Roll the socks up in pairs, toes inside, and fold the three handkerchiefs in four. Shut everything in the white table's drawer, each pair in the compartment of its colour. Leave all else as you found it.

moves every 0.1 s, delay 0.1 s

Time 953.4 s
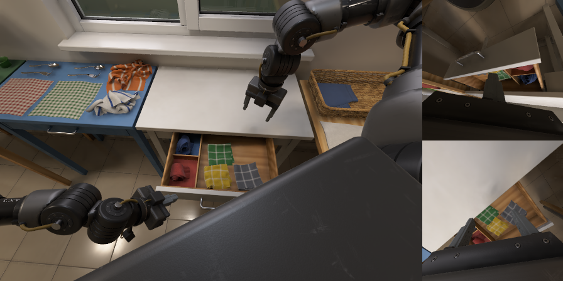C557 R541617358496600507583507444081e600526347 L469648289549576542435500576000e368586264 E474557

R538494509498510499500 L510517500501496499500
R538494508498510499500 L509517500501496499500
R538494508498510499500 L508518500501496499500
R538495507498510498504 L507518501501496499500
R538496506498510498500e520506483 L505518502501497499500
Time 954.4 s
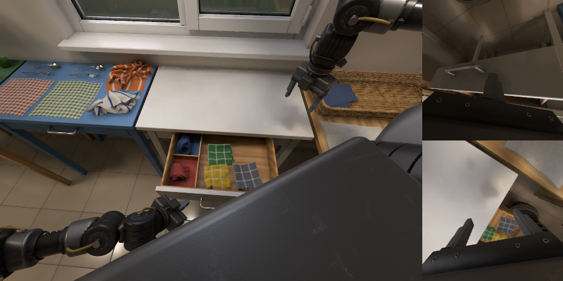C557 R577612365500600500560501420089e624533329 L476665290544575549426500567000e376611248 E474557

hold
hold
L500500503500499499500
L500501506
L500501507501499499500
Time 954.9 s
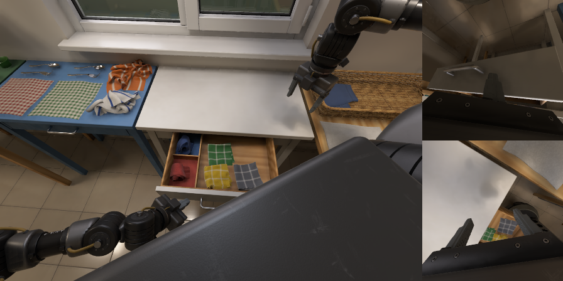C557 R579612365500600500559500419089e625533328 L476666290545575550426500567000e376611248 E474557

L501500508
L500501507501499499500
L500501508501498499500
L500502510501497499500
L500502514502497499500
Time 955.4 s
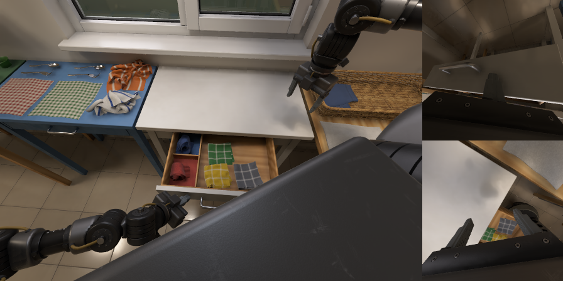C557 R579612365500600500559500419089e625533329 L476666294545573552424501565000e377612248 E474557

L501502517503496499500
L501502520503495498500e507505502
L501503521503495498500e508505503
L501503521504494498500e509507501
L501503520504494498500e510508500
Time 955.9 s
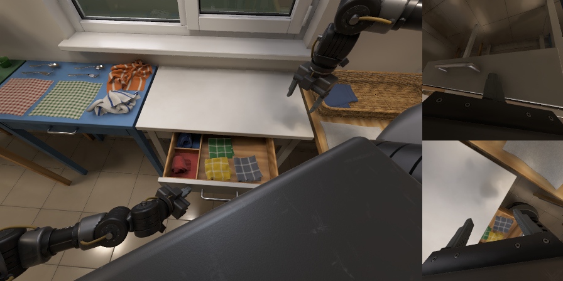C557 R579612365500600500559500419089e625533329 L477667303543569558420500560000e380614249 E474557

L501502521504494498500e510507501
L501502521503495498500e510507501
L501502521503495498500e510507501
L501503520504495498500e511507502
L501502521504494498500
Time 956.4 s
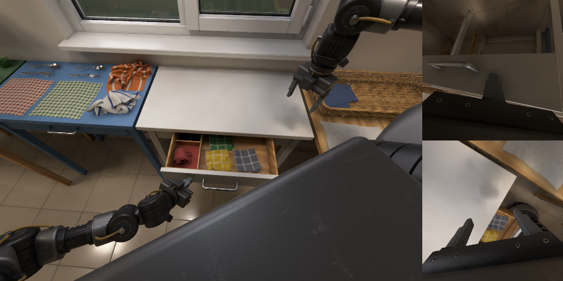C557 R579613365500600500559500419089e625533329 L477668313540564566415500552000e385618249 E474557

L501502521503494498500
L501502521503494497500
L501503520504495498500
L501503520504495498500
L501502520503495498500
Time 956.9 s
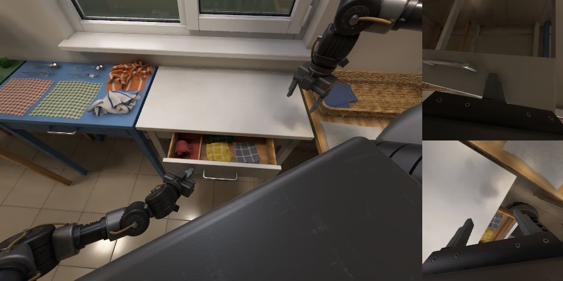C557 R579613365500600500559500419089e625533329 L478669324535558574410500543000e392621251 E474557

L501502520503495499500
L501503520503495499500e513503509
L501503520503496499500
L501502521504496499500
L501502521504496499500
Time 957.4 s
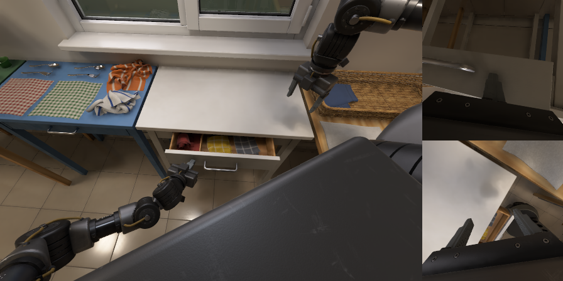C557 R579612365500600500559500419089e625533329 L479670334530552580406500535000e398623254 E474557

L501503520503496499500
L501503520503495499500
L501502520503495499500
L501502520503496500500
L501502519503496500500
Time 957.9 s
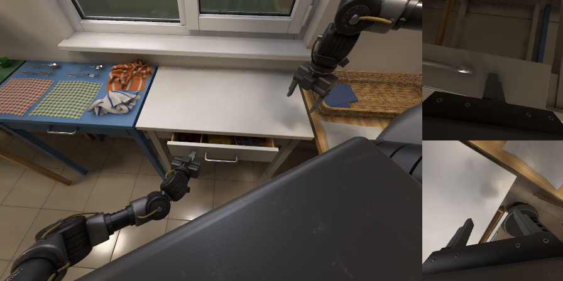C557 R579612365500600500559500419089e625533329 L479671346523545586404500526000e407625257 E474557

L501503519503496499500e517500509
L502502520504495499500e518499509
L501502520504495499500
R500500500 L501503520503496499500
L501503519503496499500
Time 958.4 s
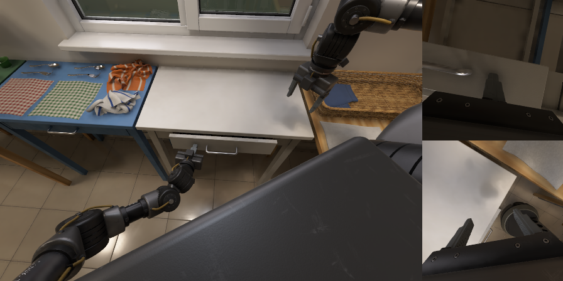C557 R579612365500600500559500419089e625533329 L480672356517539590402500518000e416626261 E474557

L501501515502497499500
L501501510501498499500
L500500506501499500500
hold
L500500501
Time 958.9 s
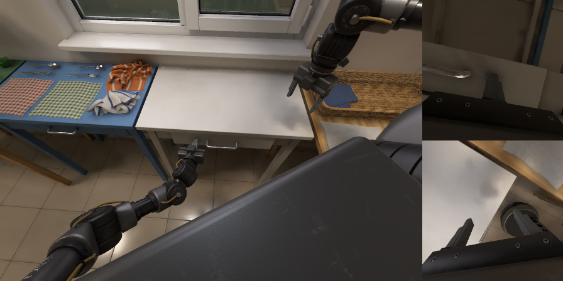C557 R579612365500600500559500419089e625533329 L480673363513536593401500513000e423626263 E474557

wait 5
L500500502
L500500503
L500500504
L501500504
L501500504
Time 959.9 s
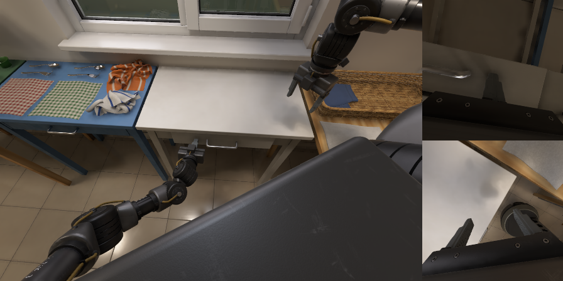C557 R579612365500600500559500419089e625533329 L480673364513536593401500513000e424626264 E474557

L501500504
L500500505
L500500505
L500500504
L500500504
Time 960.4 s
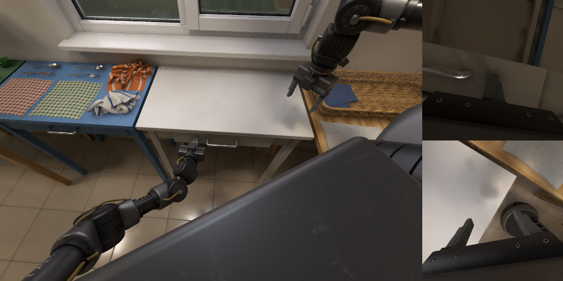C557 R579612365500600500559500419089e625533329 L481673366513536593401500513000e425625265 E474557

L500500504
L500500505
L501500505
L501500504
L501500504
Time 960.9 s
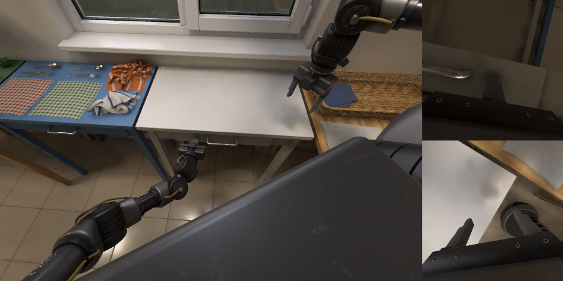C557 R579612365500600500559500419089e625533329 L481673368513536593401500513000e426625266 E474557

L500500504
L500500504
L500500504
L500500504
L501500504
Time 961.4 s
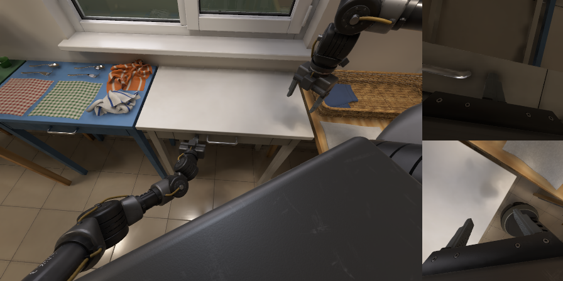C557 R579612365500600500559500419089e625533329 L481673369513536593401500513000e427624266 E474557

L501500504
L500501505
L500500500
hold
hold
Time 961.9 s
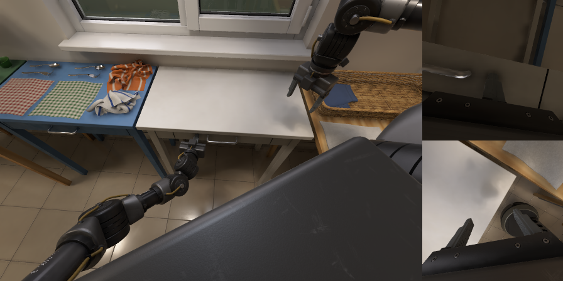C557 R579612365500600500559500419089e625533329 L481673371513536593401500514000e428624267 E474557

hold
hold
hold
L499500492499500500510
L498498484499501500520
